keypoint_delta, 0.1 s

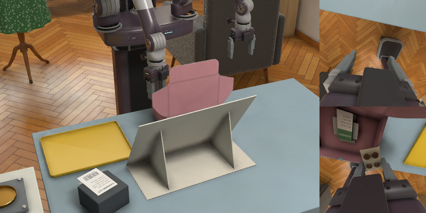R -30 929 1609, -1 100 -1, -71 -1 -70, 49. L 354 915 1942, 0 100 0, -94 0 -35, 94. Base. Camera 1044, -1 52 85, 100 2 0

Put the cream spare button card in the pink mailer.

R553500499501500486503501511 L500500500 B500500500
